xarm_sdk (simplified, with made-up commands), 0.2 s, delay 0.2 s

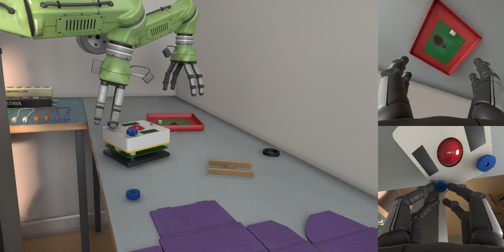R 275 84 92, -19 -10 -98, 47 -88 0, 25, tips 19 -21 146, 18 20 146, -18 11 146, -18 -11 146. L 367 453 127, 0 0 -100, -85 53 0, 126, tips 18 73 147, 18 -73 147, -18 -73 147, -18 73 147. Base. Camera 632 -545 270, -22 94 -26, 97 24 4
right.set_servo_cartesian([275.5, 83.7, 91.8, 179.9, 12.3, 27.8])
right.set_gripper_position(168)
right.move_thumb(18.5, -20.8, 146.4)
right.move_index(18.4, 20.0, 146.3)
right.move_middle(-18.4, 10.6, 146.4)
right.move_ring(-18.4, -10.6, 146.3)
left.set_servo_cartesian([367.1, 453.4, 126.6, -179.9, 0.0, -121.7])
left.set_gripper_position(850)
left.move_thumb(18.2, 73.4, 146.6)
left.move_index(18.4, -72.6, 146.9)
left.move_middle(-18.4, -72.5, 146.6)
left.move_ring(-18.4, 72.8, 146.9)
base.move(0.0, 0.0, 0.0)

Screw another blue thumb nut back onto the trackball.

right.set_servo_cartesian([282.6, 76.9, 91.4, 180.0, 12.0, 63.0])
right.set_gripper_position(161)
right.move_thumb(18.5, -19.8, 146.4)
right.move_index(18.4, 19.0, 146.3)
right.move_middle(-18.4, 4.4, 146.4)
right.move_ring(-18.4, -5.5, 146.3)
left.set_servo_cartesian([366.9, 453.3, 126.8, -179.9, 0.1, -121.7])
left.move_thumb(18.2, 73.3, 146.6)
left.move_index(18.4, -72.4, 147.1)
left.move_middle(-18.4, -72.4, 146.8)
left.move_ring(-18.4, 72.9, 146.9)
base.move(-0.1, 0.0, 0.0)
